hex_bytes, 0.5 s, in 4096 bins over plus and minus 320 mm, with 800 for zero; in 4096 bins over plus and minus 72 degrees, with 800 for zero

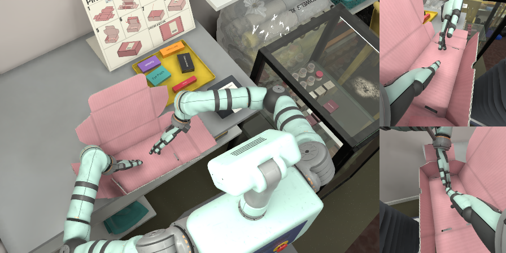R 47 1411 673, 32 77 -55, -90 43 7, 14, tips 46 87 62, 22 121 81, -8 107 102. L -92 1454 585, 46 73 -50, -23 -45 -86, 25, tips 47 -87 63, 22 -119 84, 13 -132 82. Base. Camera 2340, 6 87 48, 100 -7 0

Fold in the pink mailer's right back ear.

57860C7577E551560CB338008008008008008008398587B57F57F280C800800800B368008008008008008007E980A802800800800
